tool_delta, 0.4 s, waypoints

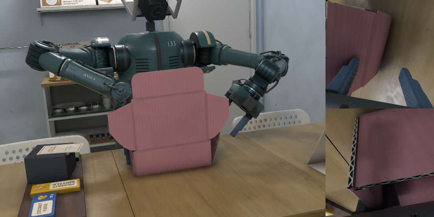R -114 369 1031, 11 87 -48, 98 -1 22, 9. L 171 302 1094, -66 74 -14, 72 67 16, 65. Base. Camera 398, -1 21 98, 100 6 0

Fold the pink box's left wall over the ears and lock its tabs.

R501500502501499499491 L496459537491495504507 B500500500
